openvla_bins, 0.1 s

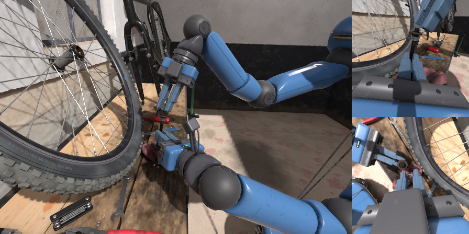R -31 -32 541, -39 92 7, -88 -40 27, 16. L -39 52 527, -53 -34 78, 83 -4 55, 7. Camera 373, 3 -91 -41

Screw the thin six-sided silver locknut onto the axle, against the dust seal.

127 131 129 128 126 128 0 127 130 136 127 132 130 0
